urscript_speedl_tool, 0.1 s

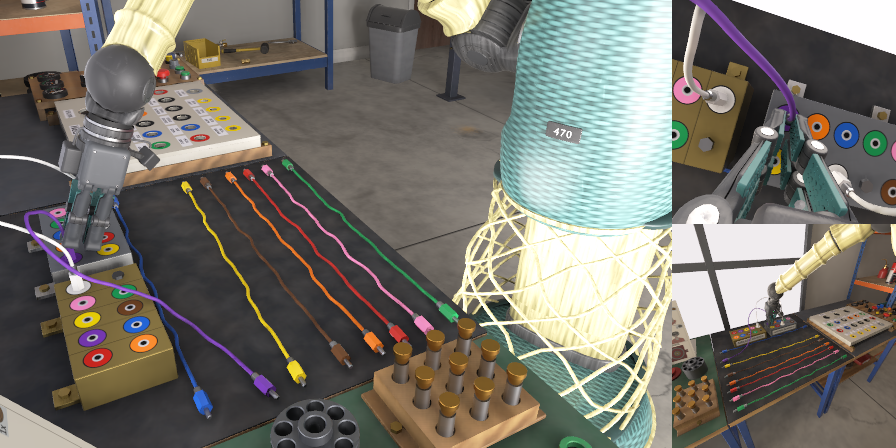R -361 446 722, -34 92 -20, -47 2 88, 8. Base. Camera 531, 0 51 86, 100 0 0

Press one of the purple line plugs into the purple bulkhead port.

speedl(in_tool([0.019, 0.000, -0.045, 0.00, 0.00, 0.00]), a=5)
rq_move(255)
set_base([0.000, 0.000, 0.00])
